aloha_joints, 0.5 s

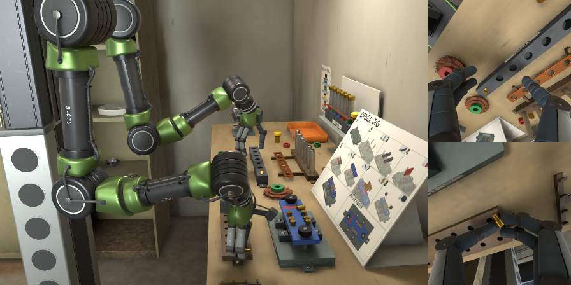R joints 15 -13 118 40 -98 104, 389 -231 15, 0 0 -100, -35 -94 0, 4, tips 0 -12 129, 12 11 131, -12 7 129. L joints 5 -1 121 -21 -86 -151, 482 297 101, 0 0 -100, 77 64 0, 78, tips 0 48 146, 12 -47 147, -12 -47 147. Torso joints 666. Base. Camera 321 -1038 531, 2 96 -29, 100 -3 -4
[0.091, -0.014, 2.119, -0.373, -1.500, -2.627, 0.62, 0.000, 0.048, 0.146, 0.012, -0.047, 0.147, -0.012, -0.047, 0.147, 0.260, -0.223, 2.063, 0.700, -1.717, 1.818, 0.03, 0.000, -0.012, 0.129, 0.012, 0.011, 0.131, -0.012, 0.007, 0.129, 0.666, 0.000, 0.000, 0.000]

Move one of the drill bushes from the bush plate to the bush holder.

[0.091, -0.014, 2.119, -0.373, -1.501, -2.627, 0.62, 0.000, 0.048, 0.146, 0.012, -0.047, 0.147, -0.012, -0.047, 0.147, 0.260, -0.223, 2.062, 0.700, -1.716, 1.817, 0.17, 0.000, -0.020, 0.129, 0.012, 0.019, 0.131, -0.012, 0.018, 0.130, 0.666, 0.000, 0.000, 0.001]
